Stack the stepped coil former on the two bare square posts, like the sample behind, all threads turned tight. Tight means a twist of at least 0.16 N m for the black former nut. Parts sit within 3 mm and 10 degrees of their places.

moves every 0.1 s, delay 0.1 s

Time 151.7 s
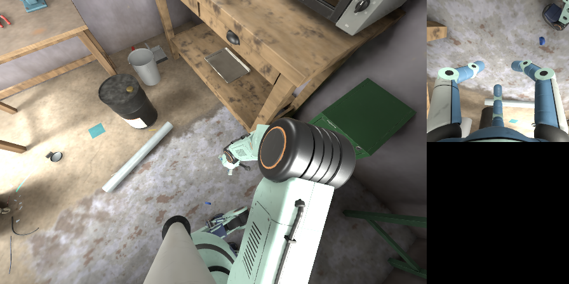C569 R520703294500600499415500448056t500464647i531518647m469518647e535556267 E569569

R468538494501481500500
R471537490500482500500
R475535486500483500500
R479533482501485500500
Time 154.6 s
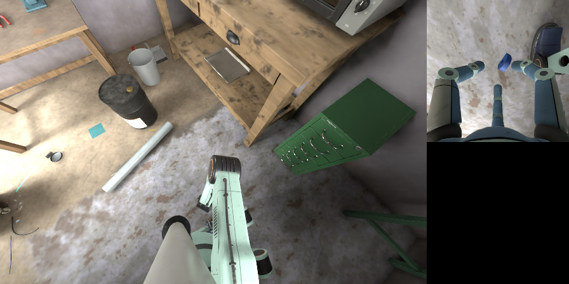C569 R489769243500600500486500401056t500464647i531518647m469518647e510626273 E569569

R501505495
R501509491500501500500
R501512489500502500500
R501515491
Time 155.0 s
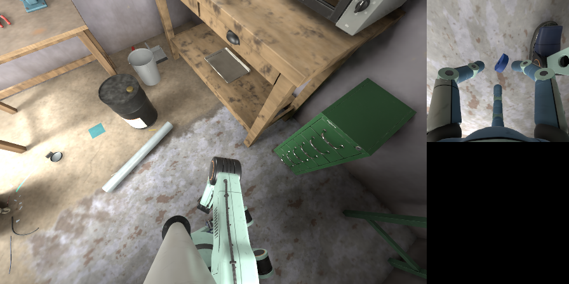C569 R490772240500600500485500401056t500464647i531518647m469518647e511629272 E569569

R501516494500501500500
R501515497
R500513499t500505500i495497500m505497500
R500509500
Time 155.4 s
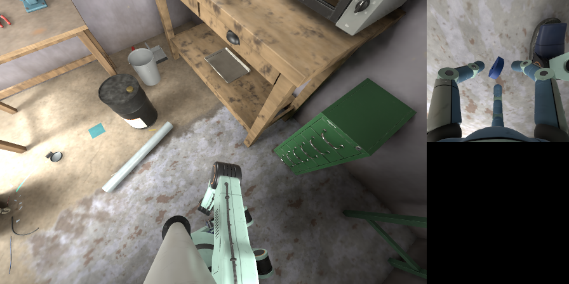C569 R490778238500600500483500401056t500465647i531518647m469518647e512636269 E569569

R500506500t500505500i495497500m505497500
Rt500505500i495497500m505497500
Rt500505500i495497500m505497500
Rt500505500i495497500m505497500
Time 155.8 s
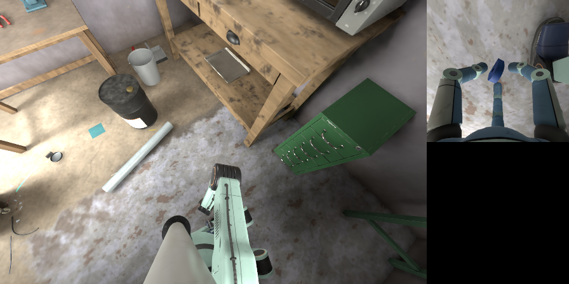C569 R490781238500600500483500401041t500471647i525515647m475514647e512638268 E569569

Rt500505500i495497500m505497500
Rt500505500i495497500m505497500
Rt500505500i495497499m505497499
Rt500505500i495496499m505497499
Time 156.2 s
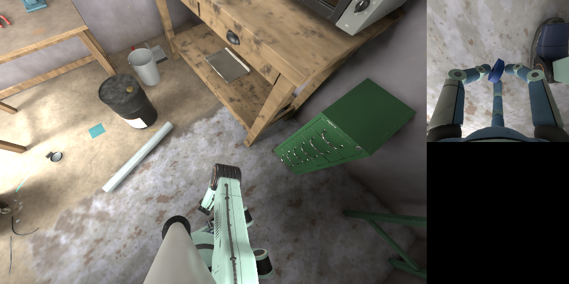C569 R490780238500600500483500401028t500478647i519511647m481511647e512638268 E569569

Rt500505500i495497500m505497500
Rt500505500i496497500m504498500
Rt500499500i496498500m504498500
Rt500499500i495497500m499500500
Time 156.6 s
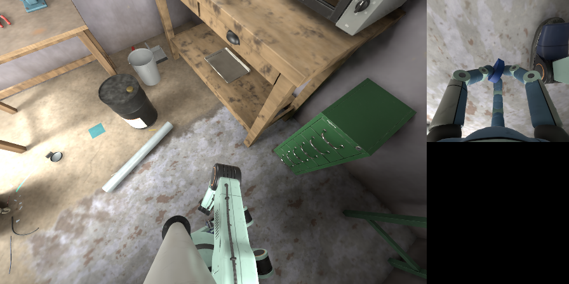C569 R490780238500600500483500401019t500482647i514509647m486509647e512638268 E569569

R500498500i495496500
R500495501t500501499i499499499m501499499
R499492502t500508497i494496496m509495496
R499488504t500514494i488492491m516491492
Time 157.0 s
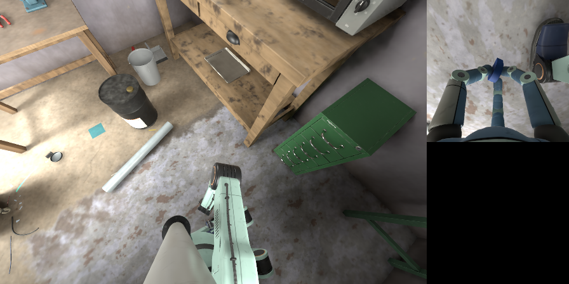C569 R490779238500600500483500401017t500480647i511507647m486508647e512637268 E569569

R498484508t500517492i483489488m518489489
R497481514i487489490m512490492
R497479519500501500500t500516492i489489492m508490494
R496477524500503500500i490488492
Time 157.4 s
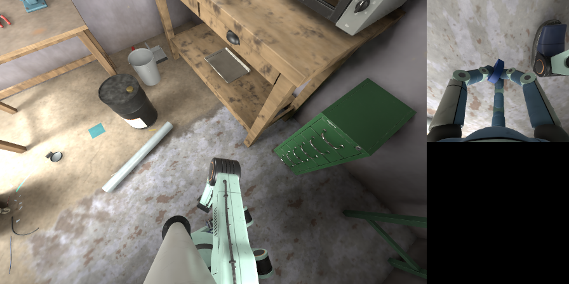C569 R489772243500600500483500401008t500483646i506506644m494507644e510630272 E569569

R497476528500505500500m508489494
R498475531499506500500
R501473532499509500500t500515493i487490491m512490491
R503471533500511500500
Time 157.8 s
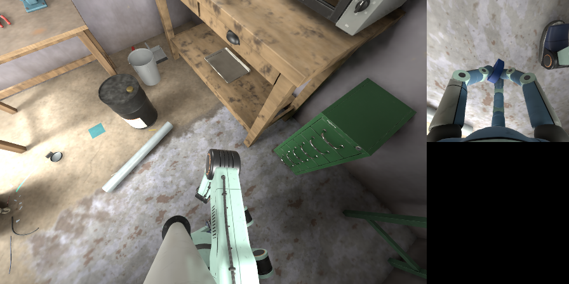C569 R488761256500600500475500403007t500483646i506506644m494506644e508617276 E569569

R507470533500513500500
R511469531500515501500
R516466530500517501500
R520463530500518500500
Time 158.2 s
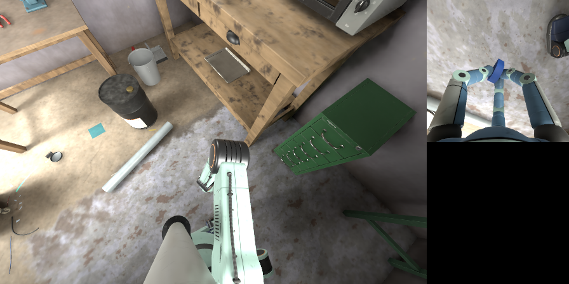C569 R492747270499600500455500411007t500482646i506506644m494506644e511602279 E569569

R523462528500519500500
R525462527500520500500
R526462525499520500500
R528461523499520500500
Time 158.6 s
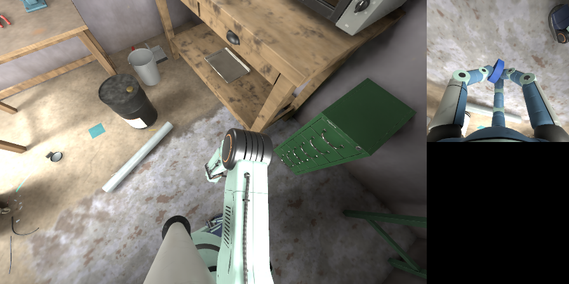C569 R502730282500600500431500428007t500482646i506506644m494506644e521584278 E569569

R529462518500520500500
R531463511500521500500
R534464503499522500500
R536465496499522500500
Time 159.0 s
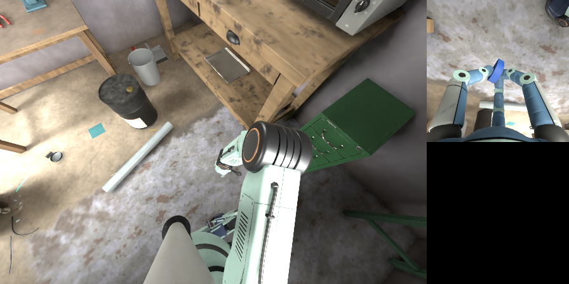C569 R515713290499600501412500453007t500482646i506506644m494506644e531568273 E569569

R538465491500523500500
R539465487500524499500
R540466486499523499500
R540467486499523500500
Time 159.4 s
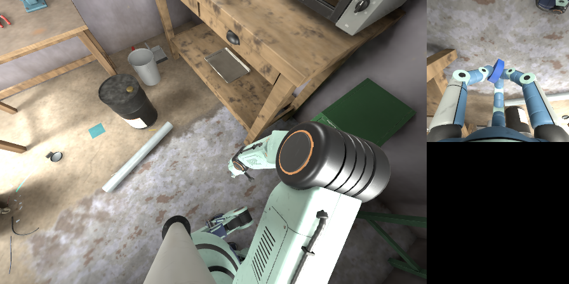C569 R532698286500600501401500486007t500482646i506506644m494506644e542553263 E569569

R539467486499523500500
R539466486500523500500
R538467484500523500500
R537468481499523500500
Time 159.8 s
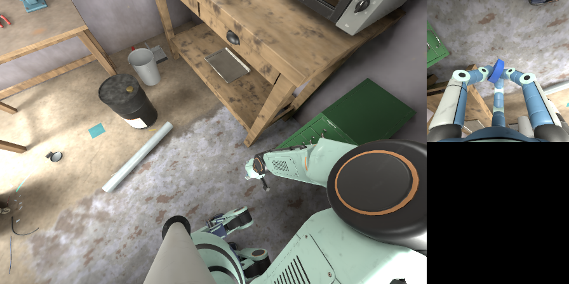C569 R550683280500600501402500521007t500482646i506506644m494506644e551540250 E569569

R535469476499523500500
R532472472500523500500
R530473467500523500500
R528475463499523500500
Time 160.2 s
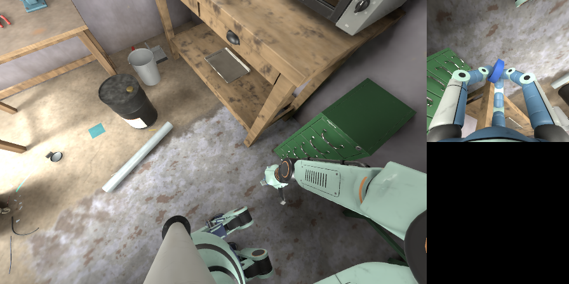C569 R565670268500600501416499554007t500482646i506506644m494506644e555528235 E569569

R527476460499524500500
R527476459499523500500
R526476459499523500500
R526476459499523500500
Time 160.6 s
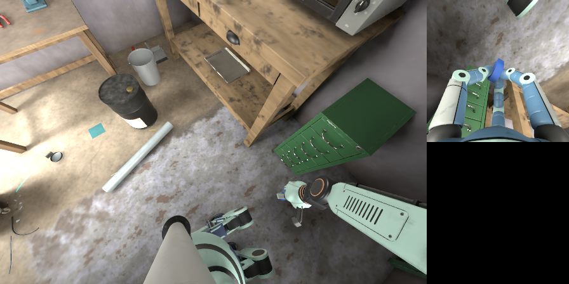C569 R577659251500600500441499580007t500482646i505506644m494506644e555519219 E569569

R525476461499523500500
R524478463500521500500
R521482468499518500500
R516485474499515500500
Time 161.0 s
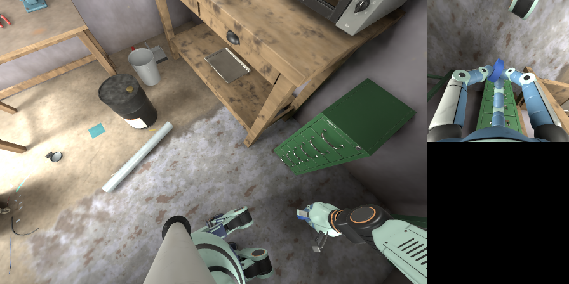C569 R587649234499600501471499596007t500482646i505506644m494506644e551512206 E569569

R512489483499510499500
R507494489499506499500
R504497495
hold
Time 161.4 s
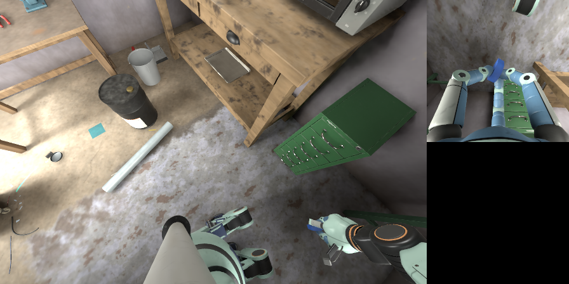C569 R592645227500600500484500599007t500482646i505506644m494506644e549510202 E569569

hold
hold
E494498
E477494
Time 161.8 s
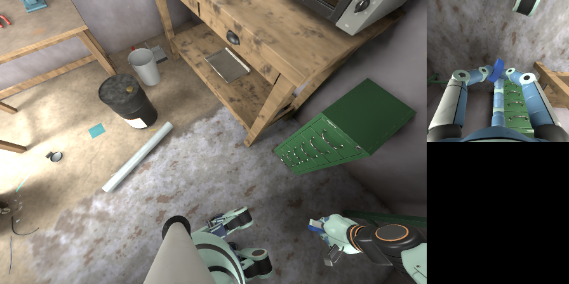C569 R592644227500600500484500599007t500482646i505506644m494506644e549510202 E569569

E450488
E419481
E391474
E367468
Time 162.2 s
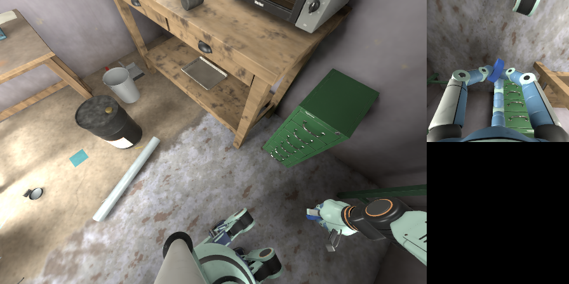C566 R592645248500600500461500592007t500482646i505506644m494506644e556511213 E555566

E350463
Ri489490491 E340461
Rm511491492 E338461
Rm510491492 E345462
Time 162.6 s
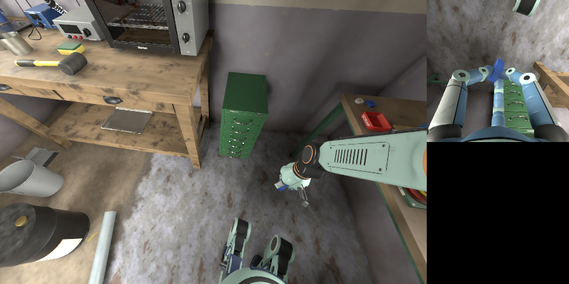C557 R566648298500600500413500550007t500482646i505506644m494506644e558513249 E518556

Ri490490491 E359466
E380471
Rm509491492 E407477
Ri491490491 E438485
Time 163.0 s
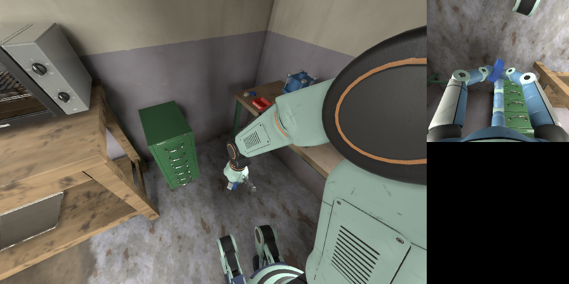C548 R518650322500600500400500492007t500482646i505506644m494506643e540516276 E483548

Rm508491492
hold
Ri492490492
Rm507491492
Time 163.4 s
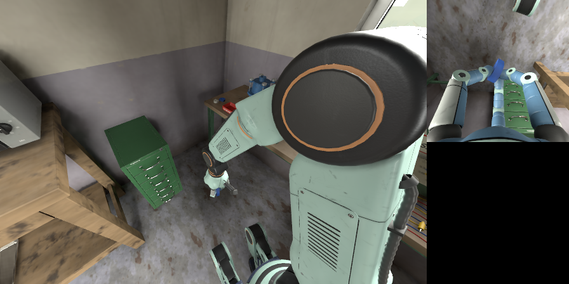C546 R503651323500600500403500476007t500482646i505506643m494506643e532516282 E474546

Rm507491493
Ri493490492
Rm506491494
R500499500i492490493m507491494
R500495500i491490493m508491493e501496499
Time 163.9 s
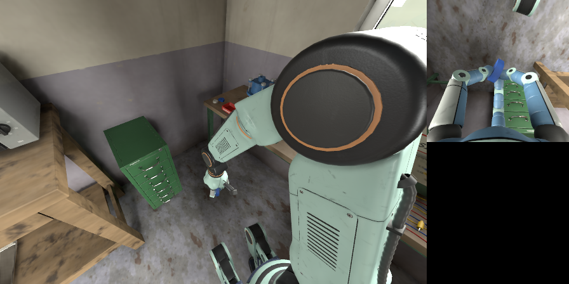C546 R503651323500600500403500476007t500482646i506506642m494506642e532516282 E474546

R500488499m509491494e501489498
R501482499i490490493e501483497
R501476500m510491494e502480496
R500472500i489490493e504477493
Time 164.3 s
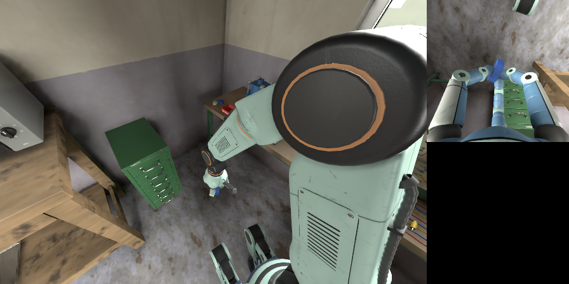C546 R503650324500600500403500476007t500482646i505506642m494506642e532517282 E474546

R500475500e502478495
R500478500m511491493e500479498
R500480500i489490492e499480500
R500480500e499480500
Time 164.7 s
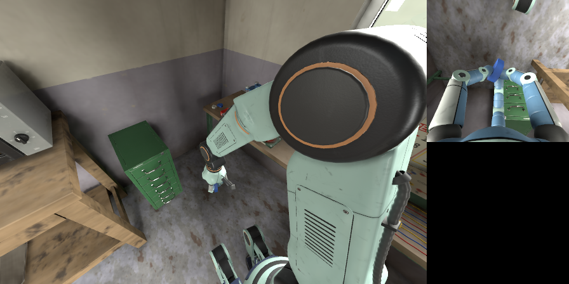C546 R501649327500600500403500476007t500482646i505506643m494506643e531517283 E474546

R500480501i488490491e499480500
R500481501e499480500
R499481500i488490492e499480500
R499481500e499480500
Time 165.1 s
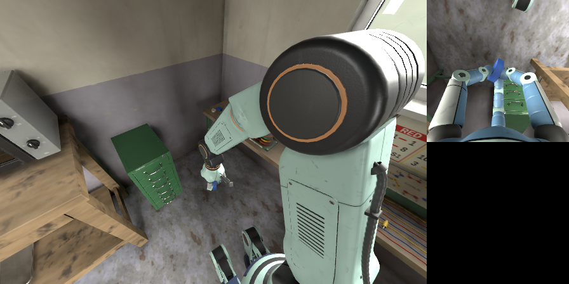C546 R500650330500600500403500476007t500482647i505506643m494506643e530518285 E474546

R500481501e499481501
R500481501m512491492e500481501
R500481500e500481500
R500482500e499481501
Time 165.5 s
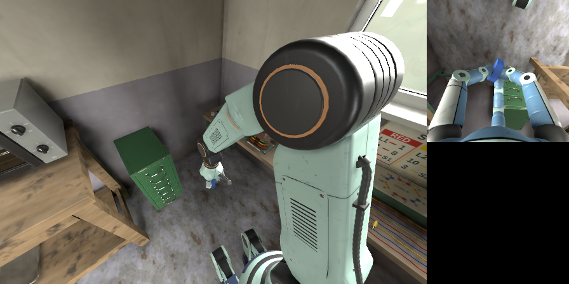C546 R499650332500600500403500476007t500482647i505506644m494506643e528519288 E474546

R500487500e497483504
R500493500e498489504
hold
hold
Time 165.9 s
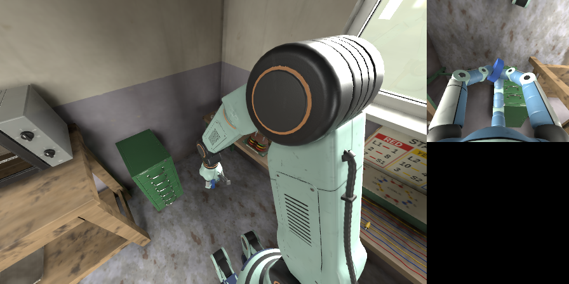C546 R498653333500600500403500476007t500482647i505506644m494506643e527519290 E474546

hold
hold
hold
B501500498
B502499493
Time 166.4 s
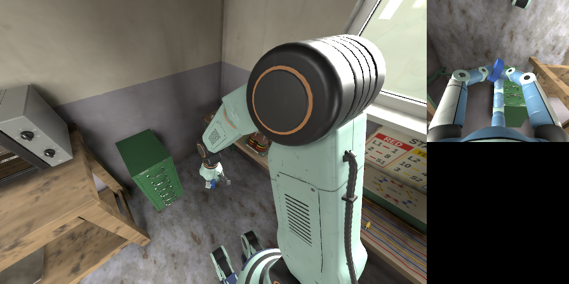C546 R498652333500600500403500476007t500482647i505506644m494506643e527519290 E474546

B504499484
B507498475
B510497467
B513497459
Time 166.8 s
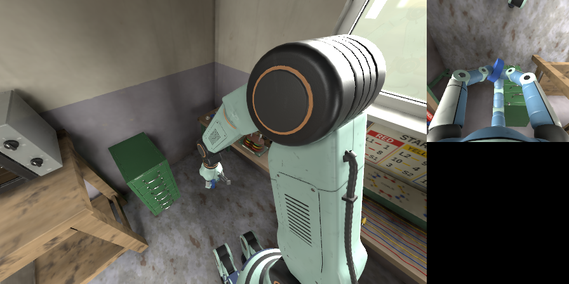C546 R498652333500600500403500476007t500482647i505506644m494506643e527519289 E474546

B515496451
B516495443
B518494437
B519494432
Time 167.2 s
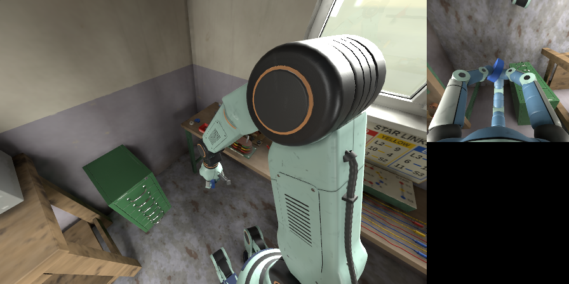C546 R498652333500600500403500476007t500482647i505506644m494506643e527519288 E474546

B521494428
B522493424
B522493421
B522493421
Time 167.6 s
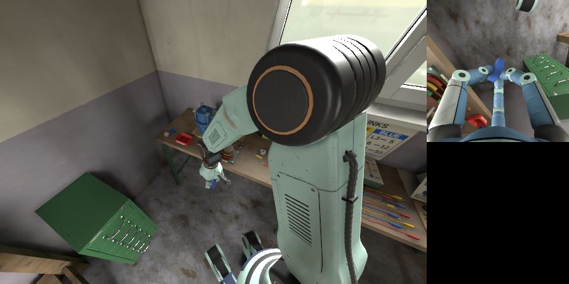C546 R498652333500600500403500476007t500482647i505506644m494506643e527519288 E474546

B523493420
B524492419
B523492420
B522493424
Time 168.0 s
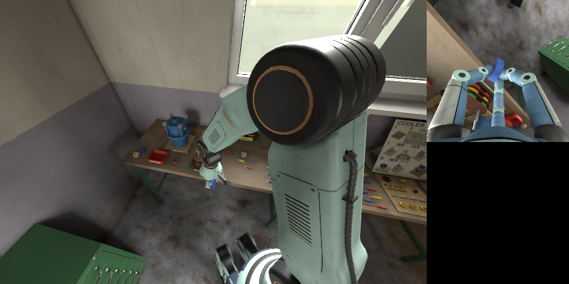C546 R498652333500600500403500476007t500482647i505506644m494506643e527519288 E474546

B521494427
B520494431
B518494436
B517495441
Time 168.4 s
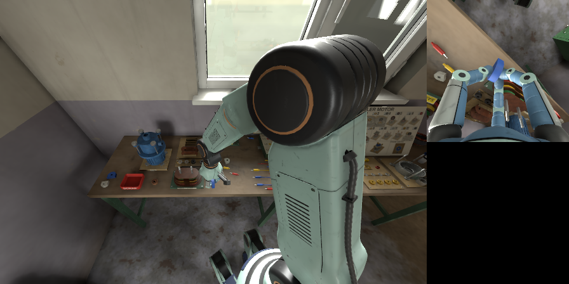C546 R498652333500600500403500476007t500482647i505506644m494506643e527519288 E474546

B515496448
B512497456
B510497464
B508497472
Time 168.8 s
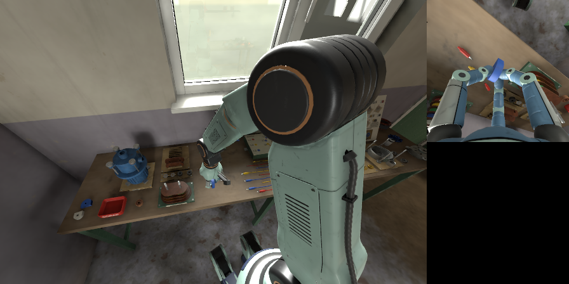C546 R498652333500600500403500476007t500482647i505506644m494506643e527519289 E474546

B506498480
B503500489
hold
hold
